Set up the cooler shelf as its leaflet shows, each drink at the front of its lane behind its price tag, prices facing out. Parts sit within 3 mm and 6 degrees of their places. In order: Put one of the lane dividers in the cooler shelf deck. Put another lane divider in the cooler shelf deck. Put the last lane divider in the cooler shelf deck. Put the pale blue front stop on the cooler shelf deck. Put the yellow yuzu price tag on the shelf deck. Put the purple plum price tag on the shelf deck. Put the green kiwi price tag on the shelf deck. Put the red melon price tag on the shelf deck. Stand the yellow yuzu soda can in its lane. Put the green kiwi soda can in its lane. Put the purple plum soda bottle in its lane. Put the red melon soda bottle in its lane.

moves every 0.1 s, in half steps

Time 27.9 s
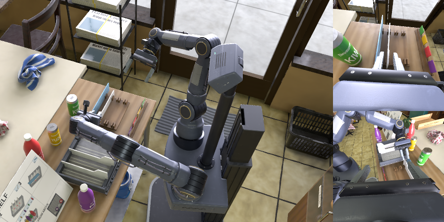C552 R484820550458546422413503549110e564763549 L437866527524560576595500470027e480801436

L506524515
L511534526500498500500
L513532529
L512530527
L509520520
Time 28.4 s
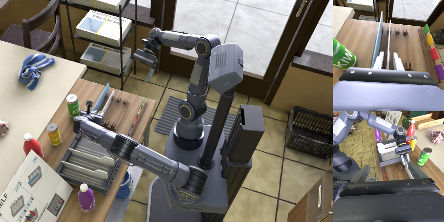C552 R484820550458546422413503549110e564763549 L439874533524560577596500470027e478805440

L505512511
hold
L501498497
hold
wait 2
L501498497501500502474
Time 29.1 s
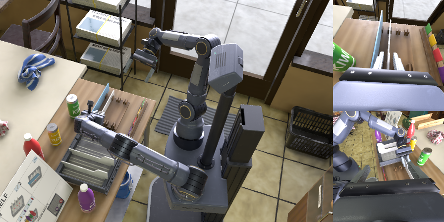C552 R484820550458546422413503549110e564763549 L440875534524560577596500471027e478806441

hold
L502498499500500500500
hold
hold
hold
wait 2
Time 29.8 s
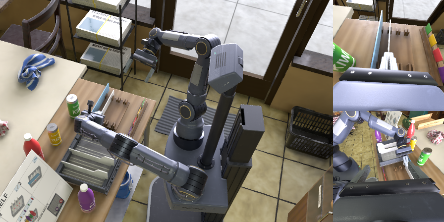C552 R484820550458546422413503549110e564763549 L440875535524560577596500470004e478806441

L501474497
L503448497
L504422494501496502500
L504414489500492500500
L508428479500482500500
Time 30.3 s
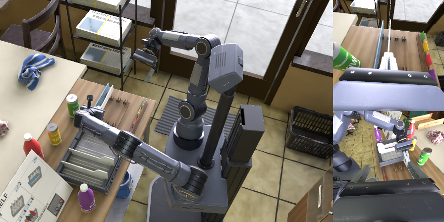C552 R484820550458546422413503549110e564763549 L440861534521560577596500473004e482798439

L511454467502470499500
L514480459502464499500
L515492456500462500500
L514498459500462500500
L515498456500462500500
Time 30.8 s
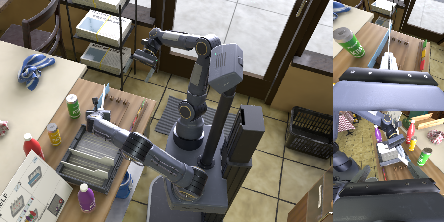C552 R484820550458546422413503549110e564763549 L443856524496559580600500505004e493783427

L514498457500464500500
L513498455500464500500
L515498454500462500500
L515498454500462500500
L515500456500464500500
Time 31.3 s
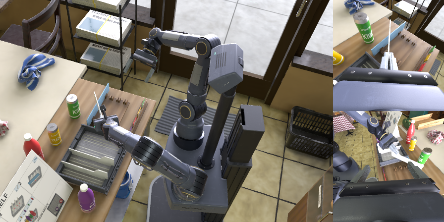C552 R484820550458546422413503549110e564763549 L446856513469559574593500538004e502775417

L515500454500462500500
L516498453500462500500
L516498453500462500500
L516498451500462500500
L514498452500464500500
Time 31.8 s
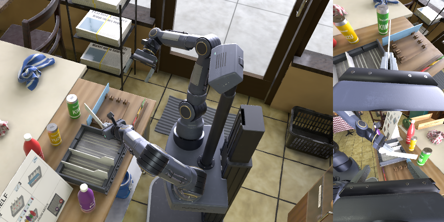C552 R484820550458546422413503549110e564763549 L450856500446560559574500567004e508773409

L516500451500462500500
L518500452500462500500
L518500452500462500500
L516500451500462500500
L516506453500464500500
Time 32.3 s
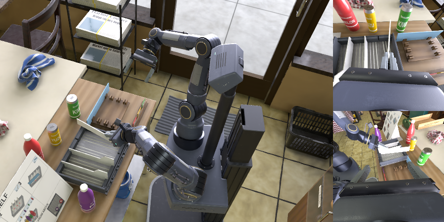C552 R484820550458546422413503549110e564763549 L454856488429560537546500589004e513770409

L517514455498466501500
L513528470500476500500e486502524
L507538486500490500500
L503528497500498500500
hold
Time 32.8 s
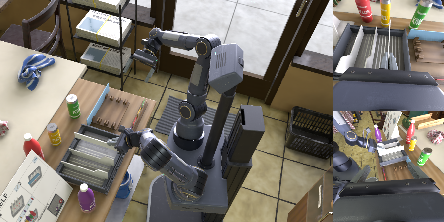C552 R483820550458546422413503549110e564763549 L456863481424560524530500595004e509771413

hold
L502498499
hold
hold
L504506498
L504512498
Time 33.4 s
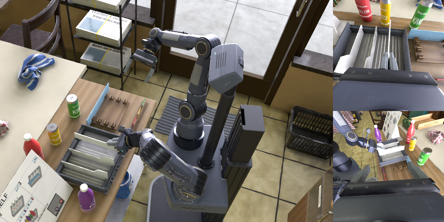C552 R484820550458546422413503549110e564763549 L456863481424560524530500595004e509772414

L502516499500498500500
L497514499
L498514501
L497516499
L501522497
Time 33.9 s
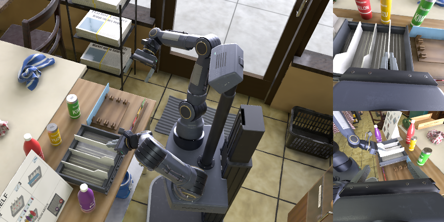C552 R484820550457546422413503549110e564763549 L456868482424560524530500595004e504774416

L502526499
L502526499
L502520499
hold
hold
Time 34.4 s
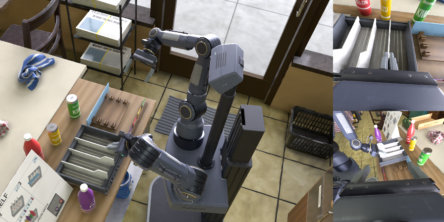C552 R484820550457546422413503549110e564763549 L456873482423560524530500596004e499778418

L501502497500500500521
hold
hold
hold
hold
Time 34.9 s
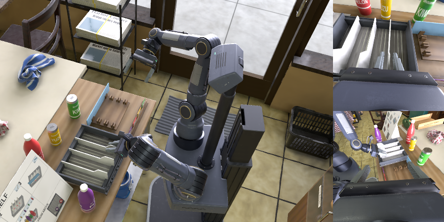C552 R483820550458546422413503549110e564763549 L455874482424560524530500596025e499778418

hold
hold
L504496498
L513478494
L525460491
L532444488
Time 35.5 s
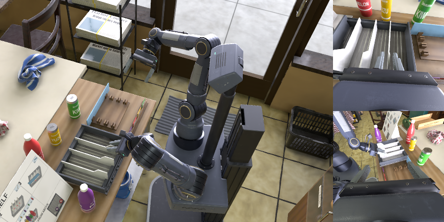C552 R484820550458546422413503549110e564763549 L458870481423560524529500596025e503775416

L530436484
L518430461500498500500
L504426439500494500500
L495428419501490502500
L492436412501490502500
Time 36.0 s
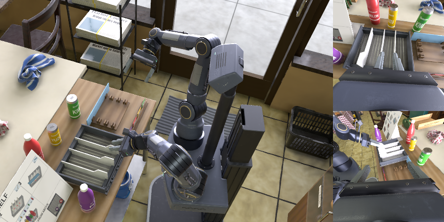C552 R484820550458546422413503549110e564763549 L461852469422559521526500597025e529765403

L489442406500490500500
L486444405500490500500
L485446406501488502500
L486448404499488503500
L485448402498490501500
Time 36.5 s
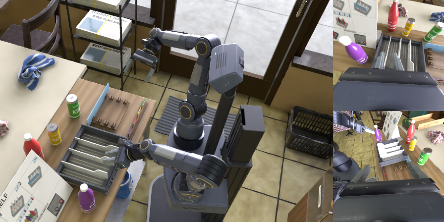C552 R484820550458546422413503549110e564763549 L457837444420559514516499599025e558765395

L486448404498490501500
L486448404500488500500
L486448404500488500500
L486448404498490501500
L486448404499490503500
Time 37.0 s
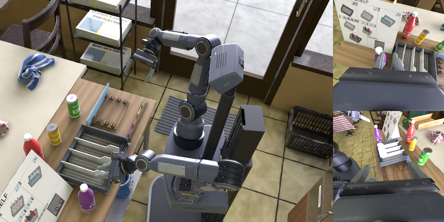C552 R484820550458546422413503549110e564763549 L453823419419558506507500600025e572768393

L486450405499490503500
L486450405498490501500
L490460423500492500500
L493470444500492500500
L496484471
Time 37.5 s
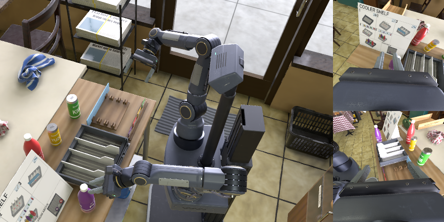C552 R484820549458546422413503549110e564763549 L450813398418557499499499600025e575770390

hold
hold
hold
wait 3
L501500502
hold
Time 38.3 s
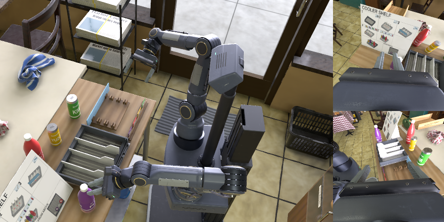C552 R484820549457546422413503549110e564763549 L449812397418557498498500600025e575770390

hold
hold
B498498501
B493492505
B485482511
B476473517
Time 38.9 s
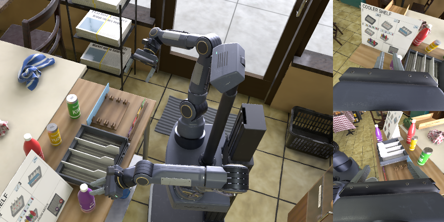C552 R485820551459546422412503548110e566763552 L453812398418558497496500600025e579770393

B469465522
B464458525
B461453528
B458450530
B458450531
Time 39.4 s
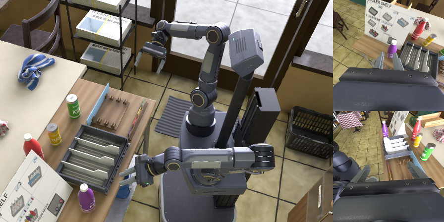C552 R498820565466546418408503539110e578763573 L481812410419557490487500599025e606770416

B458450530
B460453529
B465459525
B470466521
B478475516
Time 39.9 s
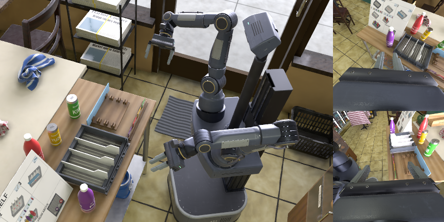C552 R510820581474546415405503530110e588763596 L508812424420557481477500597025e632770443

B485483511
B493492505
hold
hold
hold
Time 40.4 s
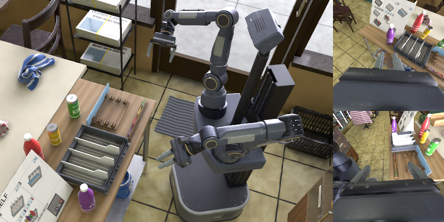C552 R512820583476546414404503528110e590763601 L513812427421557480475500597025e637770449

hold
R481510496502500499460
R455524487506500499460
R430538481508500499460
R415546476510500498500
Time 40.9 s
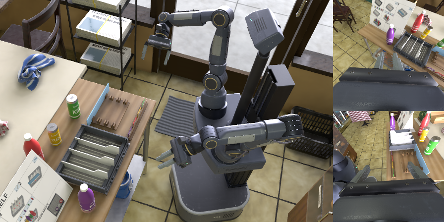C552 R503825581477549416404502528110e583764605 L513812427421557480475500597025e637770449

R410548474510502498500
R410548474511502500460
R411548476511502500460
R411548476511502500460
R410548474513502499469
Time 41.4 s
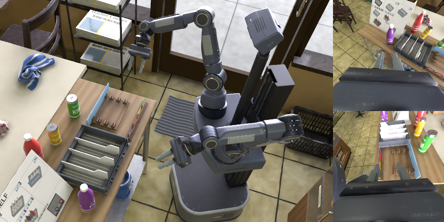C552 R479838575478557421404502528043e562771611 L513812427421557480475500597025e637770449

R408548475512502497500
R408548475510502498500
R408550475511502500500
R410550474511502500500
R412550475511502500500
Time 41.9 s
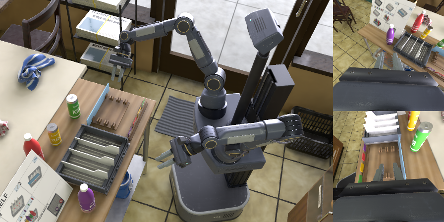C552 R455851568479565427404501529026e540783609 L513812427421557480475500597025e637770449

R414552475513502499500
R421554474511502500500
R446550476508500499500
R475544483
R494524492
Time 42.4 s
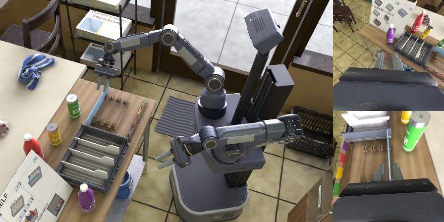C552 R438864562480571432404501529026e524796602 L513812427421557480475500597025e637770449

R499508498501502502500
R501500502
hold
hold
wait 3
R504496500
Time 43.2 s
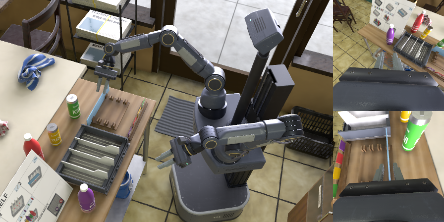C552 R438866561479571433405500530026e524796602 L513812427421557480475500597025e637770449

hold
hold
hold
R496506482
R490518463
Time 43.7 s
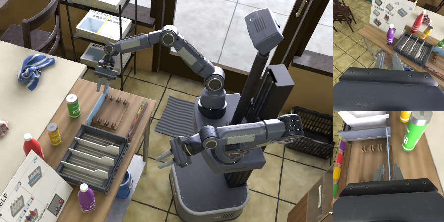C552 R438866560479571433405500530026e523796601 L513812427421557480475500597025e637770449

R486528449
R485532447
R489532455
R493528468
R498516486
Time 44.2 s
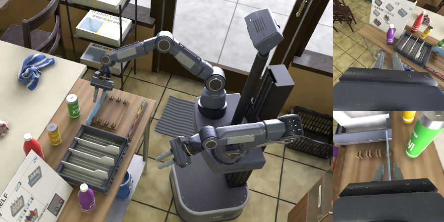C552 R434874549479571433405500530026e518801596 L513812427421557480475500597025e637770449

hold
hold
hold
hold
R498500495
R496500491
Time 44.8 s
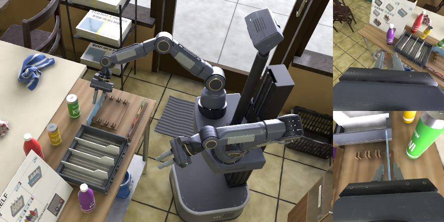C552 R434875547479571433405500530026e518802595 L513812427421557480475500597025e637770449

R499500492
hold
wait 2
R500498500500500500474
hold
hold
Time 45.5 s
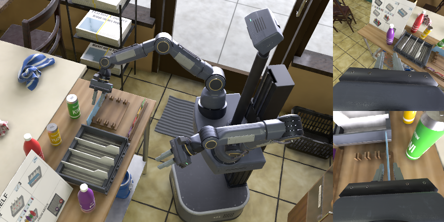C552 R433875546479571433405500530026e517803594 L513812427421557480475500597025e637770449

hold
hold
hold
hold
hold
R503474501
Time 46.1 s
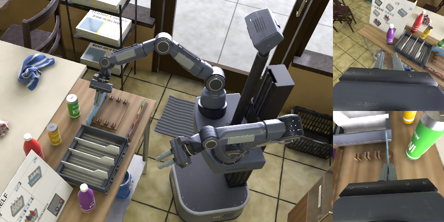C552 R433875546479571433405500530003e517803594 L513812427421557480475500597025e637770449

R503448501
R501428502500502500500
R499418503
R495406504498508501500
R493396505498512501500
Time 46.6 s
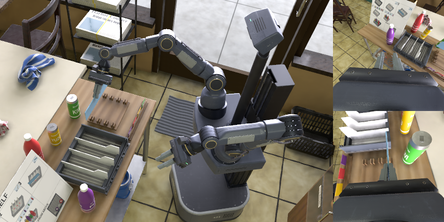C552 R433857547477571433406500533003e522795593 L513812427421557480475500597025e637770449

R502390495498512501500
R515394474500508500500
R537422444500500500500
R555456421502492499500
R566478407502486499500
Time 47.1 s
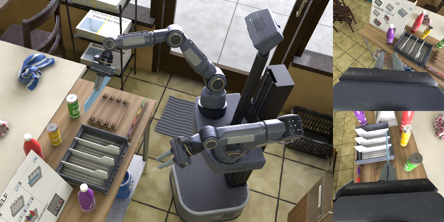C552 R438835537475571434407500536003e530784589 L513812427421557480475500597025e637770449

R569490404502484499500
R570498406502484499500
R568498406500486500500
R569502404500488500500
R567504405500490500500
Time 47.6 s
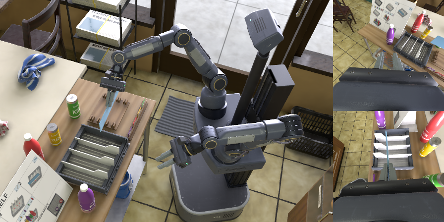C552 R456835511484571432403500524003e536777582 L513812427421557480475500597025e637770449

R567508405500490500500
R567514405498494501500
R562520409
R558526409496500502500e503498468
R536540409496504502500e490510458
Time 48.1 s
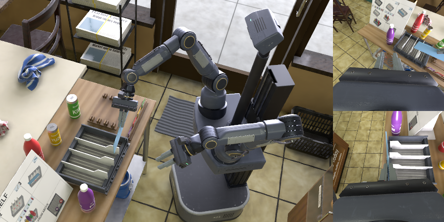C552 R472839486486570430402500519003e539775573 L513812427421557480475500597025e637770449

R513554411497510499500e479522442
R486568419500514500500
R466570434503514501500
R468562457502510499500
R480550478500506500500
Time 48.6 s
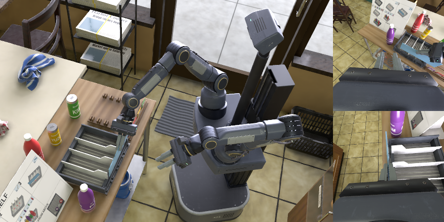C552 R469856466480571432404500528003e532784556 L513812426421557480475500597025e637770449

R489526496
R496508502
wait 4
R502498504
hold
R502498504
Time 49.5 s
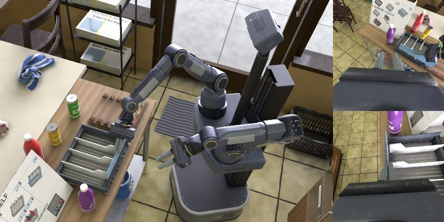C552 R467860466479571432404500530003e530786555 L513812426421557480475500597025e637770449

hold
hold
R501502502500502500500
R501508502
R503510501
R502510504
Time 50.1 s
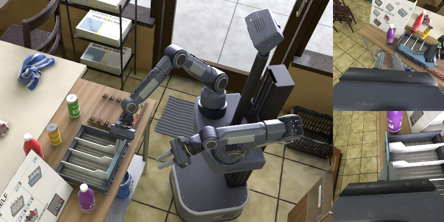C552 R467862466479571433405500530003e530786555 L513812426421557480475500597025e637770449

R502510504
R502512504
R503510501
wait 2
R502502504498500501500
R502506504
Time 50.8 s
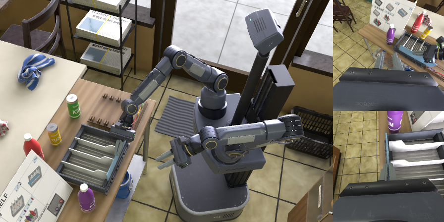C552 R467864466479571433405500530003e530787554 L513812426421557480475500597025e637770449

R502524504
R502544504
R503548501
R502542504
R502544505
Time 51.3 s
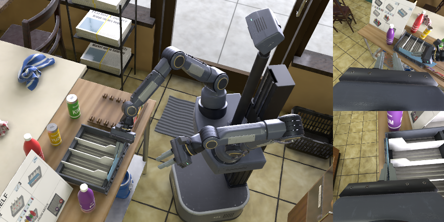C552 R467867465478570432405499530003e528789555 L513812427420557480475500597025e637769449

hold
hold
hold
R502530505
R502518505
R502508505
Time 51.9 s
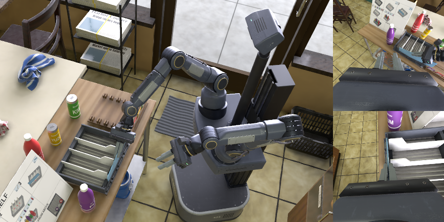C552 R467867465478570432405499531003e528789555 L513812426421557480475500597025e637770449

R502498505
R502496505
hold
hold
hold
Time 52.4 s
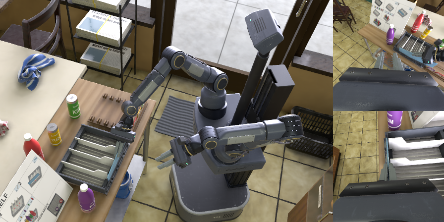C552 R467867466478571433405500530003e528789555 L513812427421557480475500597025e637770449

hold
R503498501500500500510
R503498501500500500509
hold
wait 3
R501498508504500498500
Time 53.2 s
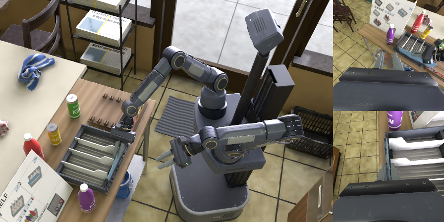C552 R468867466478571433405500530012e528788555 L513812426421557480475500597025e637770449

R505496517512500497500
R509492525515500495500
R512494527517500495500
R509496529515500495500
R509496529515500495500
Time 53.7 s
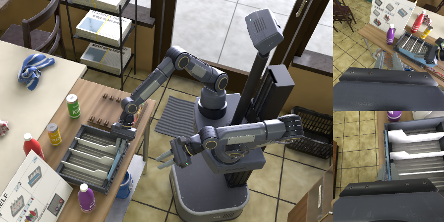C552 R469866471482580442405500530012e533785551 L513812426421557480475500597025e637770449

R508496523512500497500
R505498511
hold
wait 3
R501498502500500500488
hold
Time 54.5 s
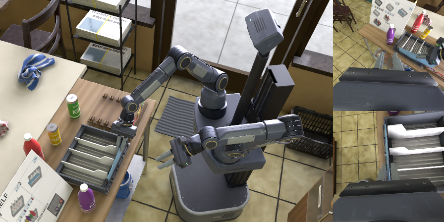C552 R470866474483583447405500530012e535784551 L513812426421557480475500597025e637770449

hold
hold
hold
hold
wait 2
R501484502492498501500
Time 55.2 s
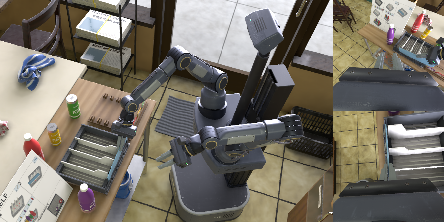C552 R470866474483583447405500530003e535784550 L513812426421557480475500597025e637770449

R501470502486498502500
R498462496480500504500
R497466488479500507500
R493478475481500506500
R492490466488500503500
